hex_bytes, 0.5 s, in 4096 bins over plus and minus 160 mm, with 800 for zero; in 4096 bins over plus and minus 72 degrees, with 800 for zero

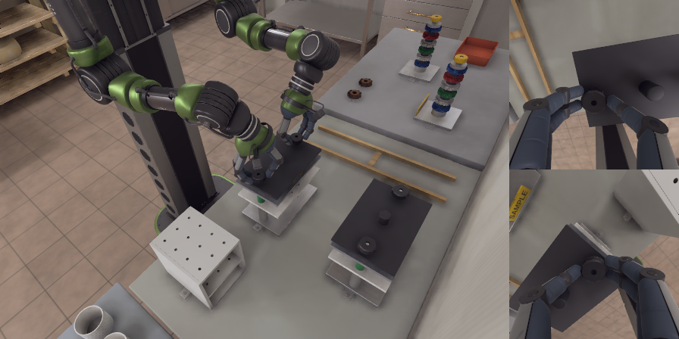R -43 591 534, -1 100 0, -99 -1 -15, 33, tips 0 -26 144, 12 23 146, -12 24 146. L 64 591 666, 1 100 0, -80 0 -60, 33, tips 0 26 145, 12 -23 146, -12 -24 146. Base. Camera 800, -6 73 68, 100 9 0

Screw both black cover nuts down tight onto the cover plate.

7F28047F57FB8071EAC5A80081E80F8007D98018007D88018118058088017FF1ECBA080081E806800800800800800800800800800
